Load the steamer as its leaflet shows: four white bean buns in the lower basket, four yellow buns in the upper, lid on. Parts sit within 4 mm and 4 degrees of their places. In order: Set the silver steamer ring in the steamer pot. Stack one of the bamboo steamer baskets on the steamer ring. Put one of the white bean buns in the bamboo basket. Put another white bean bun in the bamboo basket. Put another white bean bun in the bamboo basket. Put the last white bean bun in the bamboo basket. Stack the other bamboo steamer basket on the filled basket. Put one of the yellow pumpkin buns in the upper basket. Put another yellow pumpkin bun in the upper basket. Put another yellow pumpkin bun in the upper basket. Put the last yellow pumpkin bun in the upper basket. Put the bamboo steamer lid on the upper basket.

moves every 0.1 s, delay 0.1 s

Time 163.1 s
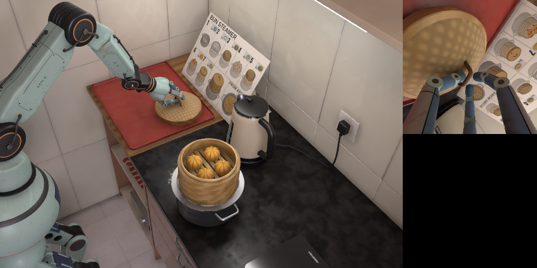C544 R472772578565567536558426533017t500483647i513507647m485509647e404656518

Rt500499500i495497500m505497500
Ri494497499m506497499
Ri494497499m506497499
Ri495497499m505497499
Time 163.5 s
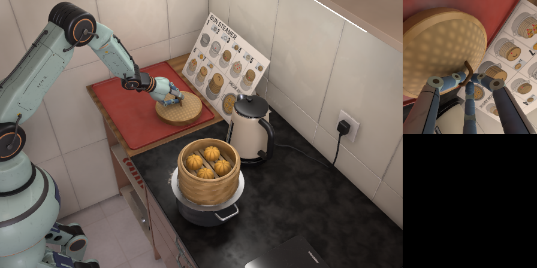C544 R473772578565567536558426533009t500482647i508505647m491505647e404656518

Rm504497500
Rt500504498i496497497m503498498
Rt500509496i490494493m509495494
Rt500513494i484490489m515492490
Rt500514494i483490488m516491489
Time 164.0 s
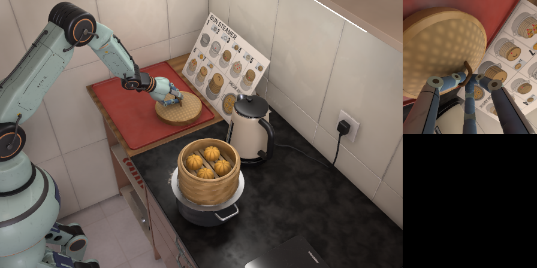C544 R472772578565567536558426533005t500483646i506503647m493503647e404656518

R500497500501501500500
R500493500
R500489500
R499488500
